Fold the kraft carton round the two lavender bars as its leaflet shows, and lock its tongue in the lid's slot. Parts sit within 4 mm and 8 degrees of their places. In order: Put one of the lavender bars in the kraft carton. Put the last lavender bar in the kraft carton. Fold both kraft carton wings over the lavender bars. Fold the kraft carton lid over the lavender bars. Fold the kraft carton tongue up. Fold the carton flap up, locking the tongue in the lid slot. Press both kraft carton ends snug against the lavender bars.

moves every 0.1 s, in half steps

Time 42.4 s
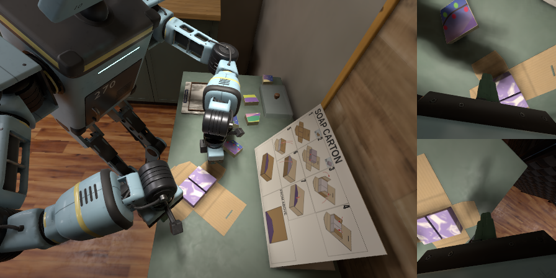C552 R475655297496600495432493427000e405606273 L510661350501600503507503400000e517604426

R506512500 L513500523502534500500
R506512500 L515500523502536500500
R504514500 L515500523502536500500
R502514500 L515500521502534500500
R502514500 L513500521502534500500
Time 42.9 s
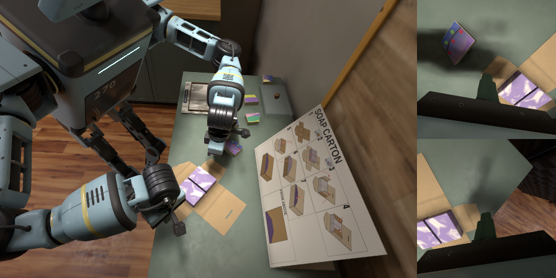C552 R476659298496600495432493427000e406607274 L514661357502600504474505404000e520603431

R502514500 L511502519502536500500
R500514500 L511506515502536500500
R498514500 L509512513502534500500e504496506
R498514500 L507518510502534500500e504496508
R500512500 L504522506502534500500
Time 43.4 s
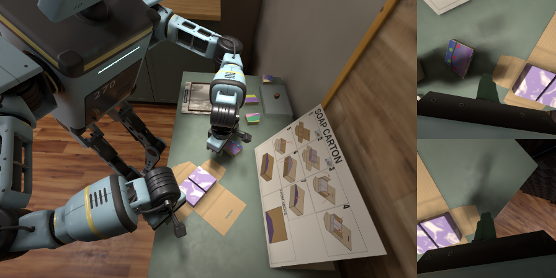C552 R477663298496600495432493427000e406609274 L517663360504600505446506416000e521602435

R500512500 L500524502502532500500
R500508500 L500514500502520500500
L500504498
hold
hold
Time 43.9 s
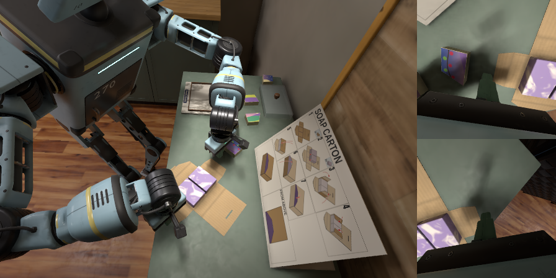C552 R477665298496600495432493427000e406610275 L517666361504600506431507428000e521604434

R502518502500498500500 L500516502
R504536502 L498530502498500500500
R504534504 L498530500
R504522504 L496522496
R506512506 L494512494
